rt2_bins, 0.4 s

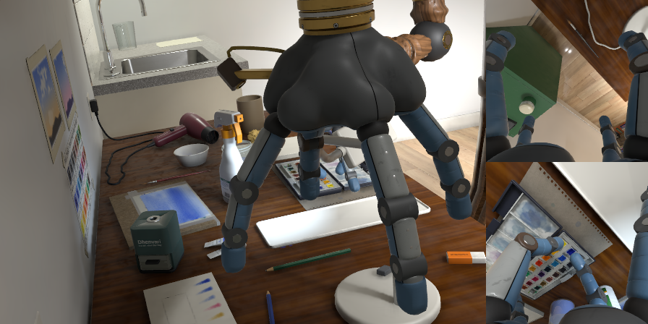R 443 -27 60, 1 -1 -100, 100 -1 1, 22, tips 0 -21 179, 139 0 163, 0 20 179, -146 0 158. L 680 661 288, 0 0 -100, 0 -100 0, 195, tips 0 110 179, 110 0 179, 0 -110 179, -110 0 179. Base. Camera 848 1082 526, -17 -93 -34, -97 22 -12

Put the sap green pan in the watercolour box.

0 89 191 123 128 128 136 226 128 128 128 128 128 128 128 128 128 128 128 128 128 128 128 128 128 128 0 128 128 128 128 128 128 128 128 128 128 128 128 128 128 128
